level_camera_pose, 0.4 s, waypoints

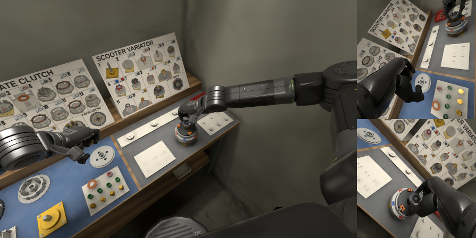R 37 551 438, 0 100 0, -76 0 65, 19, tips 15 24 124, 15 71 125, 6 45 63, -11 43 56, -22 41 51. L -293 484 265, 0 100 0, -19 0 -98, 23, tips 16 -21 106, 17 -73 107, 6 -44 74, -10 -40 66, -21 -39 59. Base. Head -15 50. Camera 666, 0 77 64, 100 0 0
R509638360500600500424500565019t500500500i500500500m500500500r500500500l500500500 L427621316500600500481500402023t500500500i500500500m500500500r500500500l500500500 B500500500 E500500

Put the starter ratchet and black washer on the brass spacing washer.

R509641360500600500425500566004t500513497i502486497r500499500l501499501 L427621316500600500481500402024t500501500i500501501r500499499l501500500
